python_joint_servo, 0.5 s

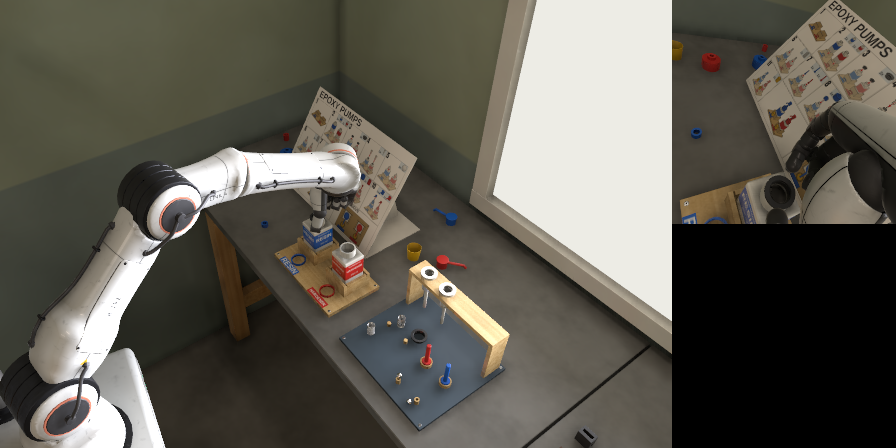R joints -18 41 76 24 54 -70, 693 334 950, -18 7 -98, 59 81 -5, 29, tips 23 32 155, 23 101 157, 9 63 99, -14 56 88, -31 55 80. Torso joints 525. Base. Camera 241 -658 1942, 33 65 -68, 89 -46 -1
arm.servo_j([-0.307, 0.712, 1.319, 0.425, 0.946, -1.222])
arm.gripper.move(0.029)
arm.move_thumb(0.023, 0.032, 0.155)
arm.move_index(0.023, 0.101, 0.157)
arm.move_middle(0.009, 0.063, 0.099)
arm.move_ring(-0.014, 0.056, 0.088)
arm.move_little(-0.031, 0.055, 0.080)
torso.move(0.525)
base.move(0.000, 0.000, 0.000)

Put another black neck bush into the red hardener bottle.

arm.servo_j([-0.296, 0.644, 1.379, 0.426, 0.908, -1.133])
arm.move_thumb(0.023, 0.031, 0.155)
arm.move_index(0.023, 0.101, 0.156)
arm.move_middle(0.009, 0.062, 0.105)
arm.move_ring(-0.014, 0.057, 0.094)
arm.move_little(-0.029, 0.055, 0.083)
